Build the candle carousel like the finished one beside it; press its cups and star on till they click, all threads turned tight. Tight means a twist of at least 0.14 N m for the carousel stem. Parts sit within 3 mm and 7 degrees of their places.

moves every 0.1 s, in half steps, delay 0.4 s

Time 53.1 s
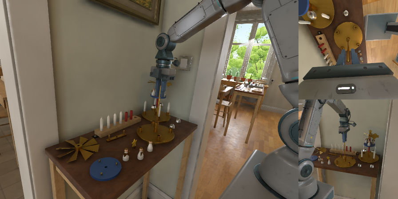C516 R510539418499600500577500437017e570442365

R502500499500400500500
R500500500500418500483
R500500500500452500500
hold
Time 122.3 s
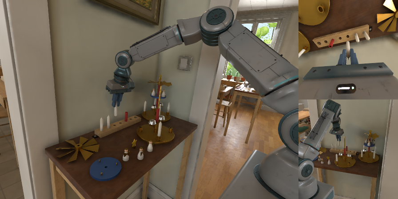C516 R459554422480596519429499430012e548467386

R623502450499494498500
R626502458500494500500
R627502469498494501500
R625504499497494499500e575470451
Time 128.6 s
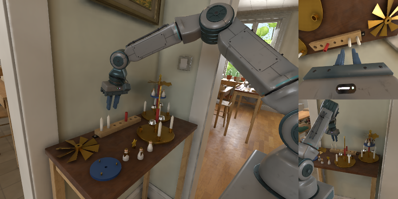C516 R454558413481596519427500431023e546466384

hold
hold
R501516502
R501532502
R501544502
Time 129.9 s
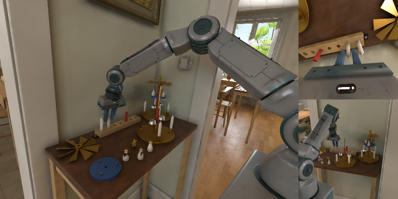C516 R452574415481596520427500432023e539475386

hold
hold
hold
hold
R500466500500504500500
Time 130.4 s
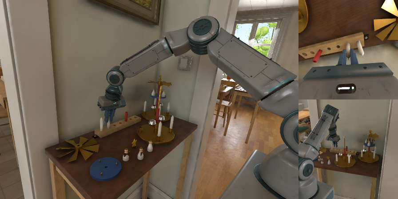C516 R452574415481596520427499432012e538475386

R506430501500508500500e522470493
R528400502500518500500
R561404504500528500500
R596448502500530500500
R623500503500528500500
R633536506499526498500
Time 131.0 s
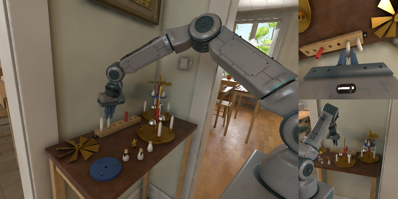C516 R452568414481596520425500434012e540472385

R624540505499522498500
R594532503499516498500
R563522503500512500500e527484496
R530510501
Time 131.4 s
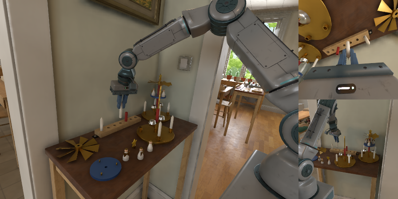C516 R470557415485596524414499449012e552458379

hold
hold
hold
hold
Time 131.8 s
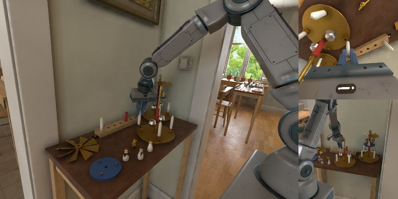C516 R490563416488596525408499461012e560452377

R500500500
hold
hold
R500508500
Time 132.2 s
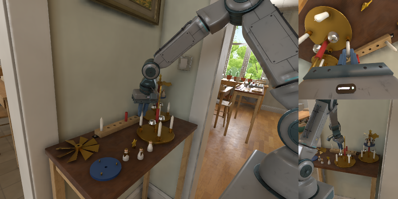C516 R491564416489596525408499461012e561451377

R502516499
R502520499
R500518500
R500520500
R500520500
R500514500
hold
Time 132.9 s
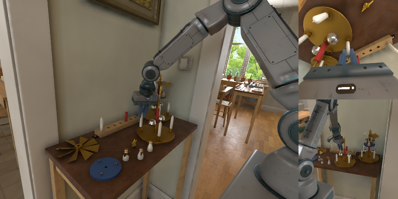C516 R491566416489596525408499461012e560452377

hold
R500502500500500500511
hold
hold
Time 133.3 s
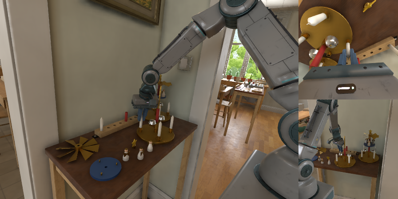C516 R491570416489596525408499461012e558454378

hold
hold
hold
R500472500
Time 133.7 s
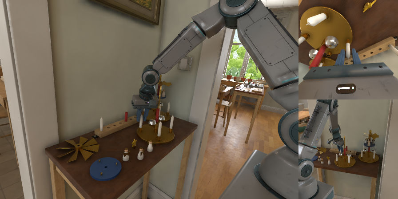C516 R491570416489596525408499461023e558454378

R500442500500498500500
R497406499500492500500
R488392496500482500500
R454404490500472500500
R420436482499466498500e490512514
R392482480499466498500e455538533
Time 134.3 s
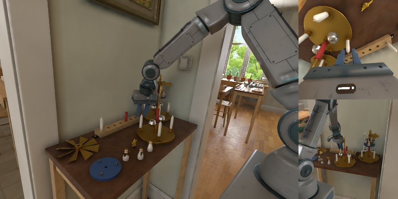C516 R491565416488596525408499461023e561452376

R382518479500470500500e433554536
R379536476500474500500e419564531
R381540475500474500500e418570525
R395548477501474502500e425570522
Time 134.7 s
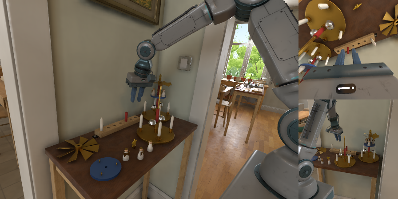C516 R480545414484596522418500443023e565448374

R415556483501476502500e436566517
R447552490501482502500
R475542495501488502500
R494522499
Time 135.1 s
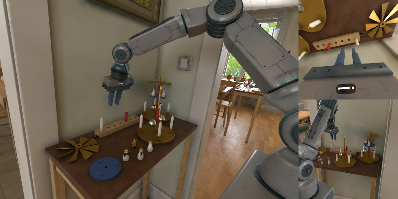C516 R459551409481596519429500430023e549461381

hold
hold
hold
hold
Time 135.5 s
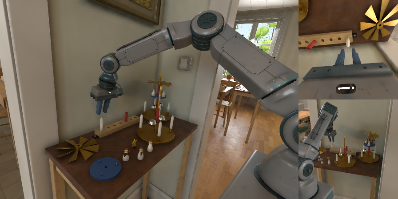C516 R446562407478596517439500421023e540472384

R500516500
R500532500
R500544500
R500544500
R502540499
R499530498
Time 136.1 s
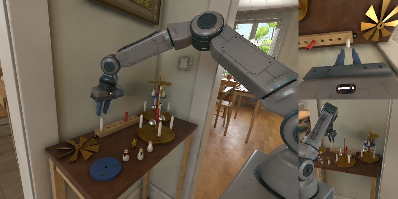C516 R446563407477596517439500421023e539472384

R500516500500498500500
hold
hold
hold
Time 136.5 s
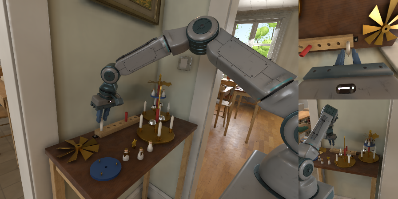C516 R446572407478596517439500421023e537476385

R500500500500500500477
hold
hold
hold
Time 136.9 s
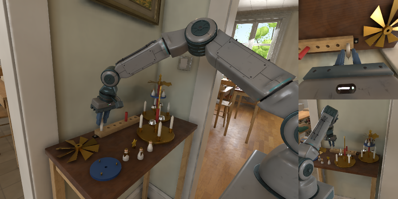C516 R446574407477596516440500420023e536477385

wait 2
R500470500
R501436502500496500500
R504396502500490500500e533462499
R510382508500484500500e544460504
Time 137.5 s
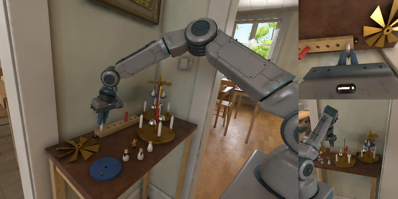C516 R446574407477596516440500420011e536477385

R536392531500480500500
R564420555499478498500
R588460576499478498500
R598494583498480501500
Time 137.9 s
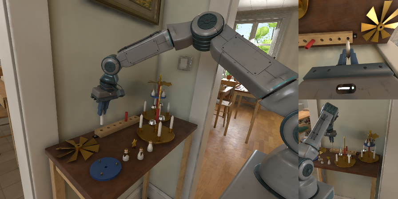C516 R446560407477596516444500417011e540472385

R602512585498482501500e586498545
R603512587500482500500e584506545
R603514587500482500500e581510541
R604516582500482500500e581510537
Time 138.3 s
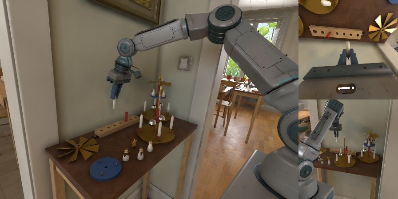C516 R457546417475596512455500411011e554465388

R610522563500482500500e587506528
R615530533500480500500e589500517
R603544495502480499500e580494504
R581554466501482497500
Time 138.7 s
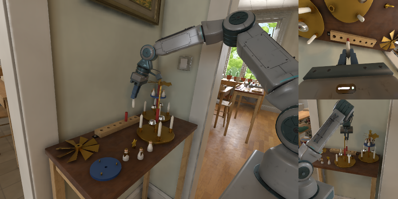C516 R481549436473596508469499405011e572465397

R548556465499486498500
R521546481500492500500
R507528495500496500500
hold
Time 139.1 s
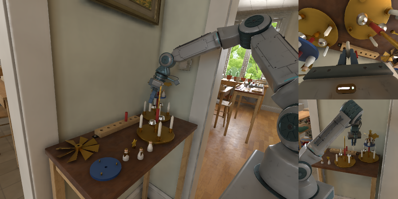C516 R503556441472596505482500402011e589465401

hold
hold
hold
hold
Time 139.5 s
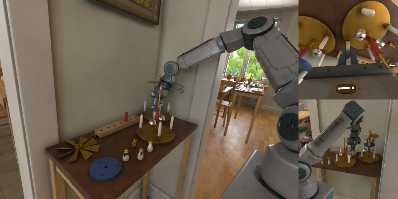C516 R507564437472596503488500401011e594465401

hold
R498508501
R498516501
R500520500
R503518501
R502520499
R500520500
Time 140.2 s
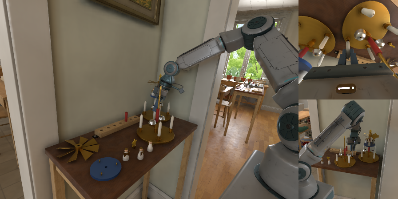C516 R507564437472596503488500401011e593466402

R500514500
R500504500
hold
hold
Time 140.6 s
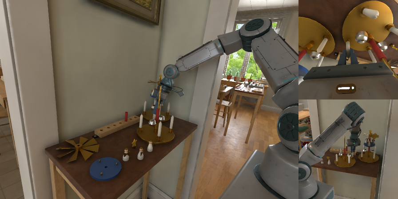C516 R507567437472596503488500401011e592467403

R500502500500500500512
hold
hold
hold
hold
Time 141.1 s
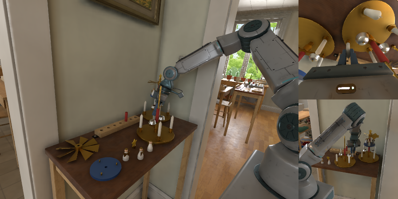C516 R507570438472596503488500401011e592468403

hold
R500468500
R500432500
R500394500
R500376500e524460464
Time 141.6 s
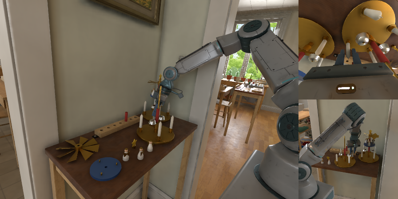C516 R507570438472596503487500401023e592468403

R500366500e523462463
R497370499499500498500
R472398495498498494500
R443440491498494487540
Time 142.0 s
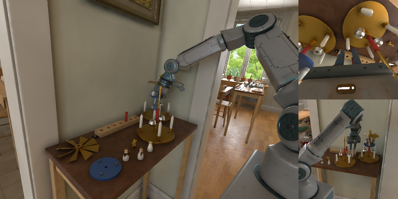C516 R507561437472596504487500401023e594463399

R422510488496492481540
R415568485497492478540
R415600475497492478540
R421600459500490478540e396560525
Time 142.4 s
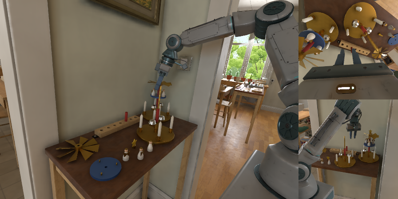C516 R506532437474596503488500401023e595456392

R437588432501490477515e410546506
R453574406501492477500
R466560386500492478500
R474550377500492478500
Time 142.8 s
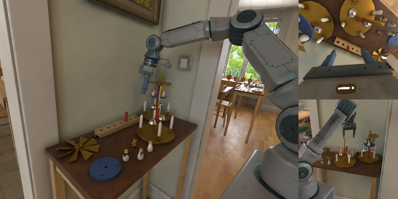C516 R491539435486599500493499400080e575465398

R480546375500492478500
R481546373500490478500e434514467
R479546374501490480500e429522466
R480548375503492479500e425528461
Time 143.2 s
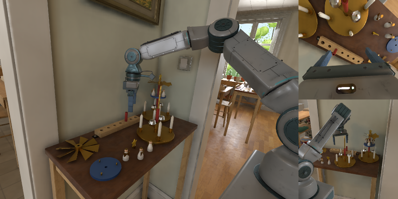C516 R478557416504600500500500400110e558471397

R480546375503492479500
R480546375500492478500
R479542381501492480500
R482540391502494482500
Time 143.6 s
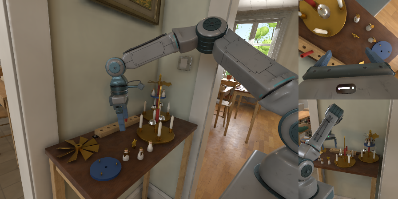C516 R474567390519598501506499400110e544474390

R487530417501494487500
R491520448502496492500
R496508476
hold
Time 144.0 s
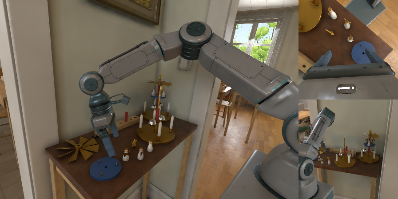C516 R470576365533594504512500401110e528481380

hold
hold
hold
hold
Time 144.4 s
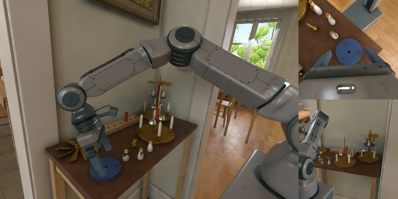C516 R468581353540592506515500401110e520486372

R501514502
R501526502e493520507
R500532500499500498500
R500524500
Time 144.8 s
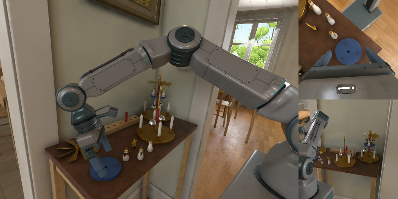C516 R468581353540592506515500401110e520486372

R500514500
hold
hold
R500500500500500500460
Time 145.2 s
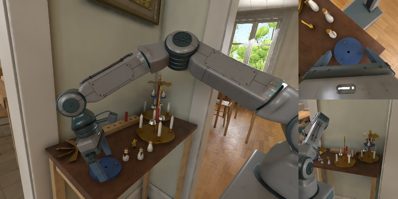C516 R468586353540591505515499401110e519489373

R500500500500500500460
R500500500500500500460
R500500500500500500490
R500500500500500500490
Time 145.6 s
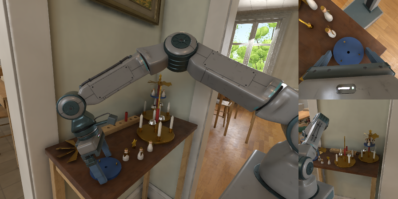C516 R468587353540591505515499401110e518491373

R500500500500500500490
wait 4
R503470501500506500500
R504438502500514500500
R511402512500524500500
R521386527500530500500e551436518
R535386551500534500500
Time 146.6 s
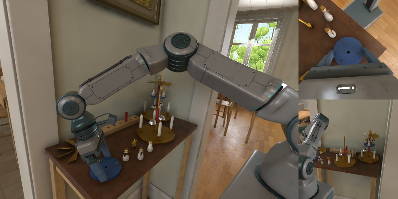C516 R468587353540591505515499401095e518491373

R547400569500534500500
R555414581499532498500
R559420586499530498500
R559422590500532500500
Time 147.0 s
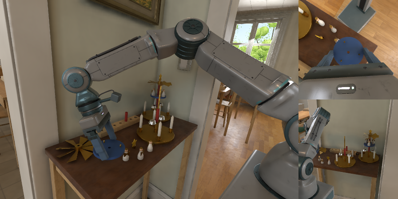C516 R470570355540592500500500400095e525480374

R559420590500532500500e575458521
R560422588499532498500e570466518
R558422589499530498500e564470512
R558422589502530499500e559474508
